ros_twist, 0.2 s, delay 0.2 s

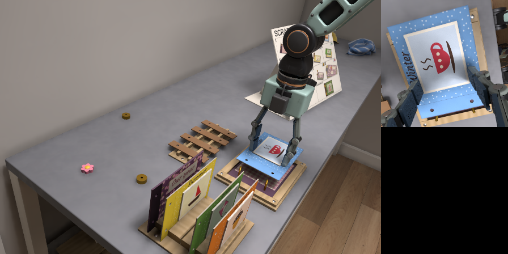R 409 -71 68, 0 0 -100, -100 -1 0, 75. Camera 223 599 519, 45 -72 -53, -80 -59 11

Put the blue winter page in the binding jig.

twist: {linear: {x: 0.003, y: 0.064, z: -0.003}, angular: {x: 0.06, y: 0.01, z: 0.04}}
gripper: {position: 0.066}
